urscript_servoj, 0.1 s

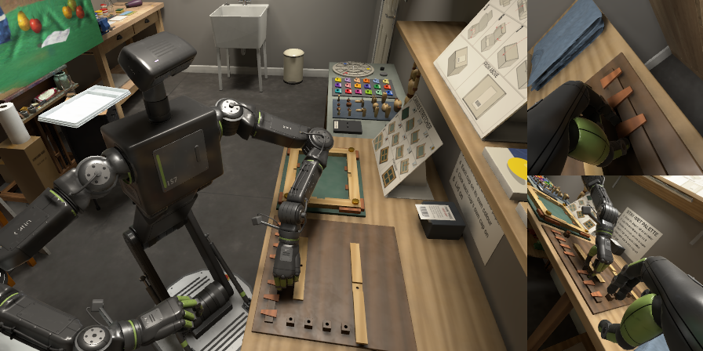R joints 40 77 -58 105 147 -52 -89, 384 -222 151, 8 50 -86, 14 85 51, 36, tips 15 22 124, 24 72 125, 6 72 125, -10 40 66, -22 39 59. L joints 63 45 -92 112 51 -43 21, 416 74 26, 0 0 -100, -57 82 0, 9, tips 15 -30 125, 15 -65 125, 6 -43 68, -10 -41 61, -21 -40 55. Torso joints 443. Base. Camera 840 -385 926, -57 54 -61, 70 71 -3
servoj([0.7065, 1.3364, -1.0146, 1.8395, 2.5644, -0.9010, -1.5544]) # right
rq_move(160) # right
set_thumb([0.015, 0.022, 0.124]) # right
set_index([0.024, 0.072, 0.125]) # right
set_middle([0.006, 0.072, 0.125]) # right
set_ring([-0.010, 0.040, 0.066]) # right
set_little([-0.022, 0.039, 0.059]) # right
servoj([1.0924, 0.7854, -1.6000, 1.9489, 0.8856, -0.7457, 0.3717]) # left
rq_move(232) # left
set_thumb([0.015, -0.030, 0.125]) # left
set_index([0.015, -0.065, 0.125]) # left
set_middle([0.006, -0.043, 0.068]) # left
set_ring([-0.010, -0.041, 0.061]) # left
set_little([-0.021, -0.040, 0.055]) # left
set_torso([0.443])
set_base([0.000, 0.000, 0.0000])

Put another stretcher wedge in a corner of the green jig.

set_index([0.024, 0.073, 0.125]) # right
set_middle([0.006, 0.073, 0.125]) # right
set_little([-0.021, 0.039, 0.059]) # right
servoj([1.1010, 0.7885, -1.5959, 1.9585, 0.8939, -0.7551, 0.3727]) # left
rq_move(255) # left
set_thumb([0.015, -0.035, 0.124]) # left
set_index([0.015, -0.061, 0.124]) # left
set_ring([-0.010, -0.040, 0.061]) # left
set_base([0.000, 0.000, -0.0001])
